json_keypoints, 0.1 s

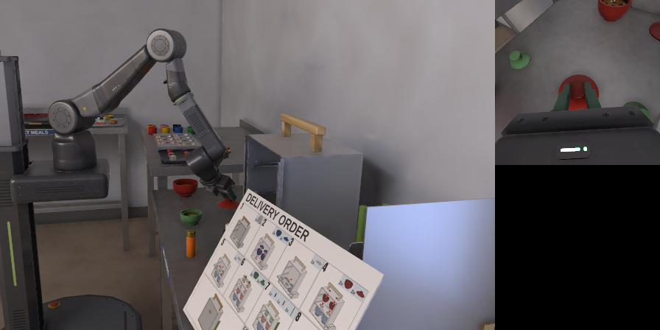R 588 -161 812, 57 42 -71, 60 -80 1, 27. Base. Camera 226 -1624 1306, 27 93 -24, 96 -27 3
{"arm": {"points": [520.1, -211.6, 897.1, 573.7, -142.1, 812.0, 602.1, -179.6, 812.2]}, "base": [0.0, 0.0, 0.000]}

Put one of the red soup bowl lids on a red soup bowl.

{"arm": {"points": [516.7, -197.8, 911.3, 573.6, -134.4, 826.3, 586.9, -149.4, 826.4]}, "base": [0.0, -0.1, 0.000]}
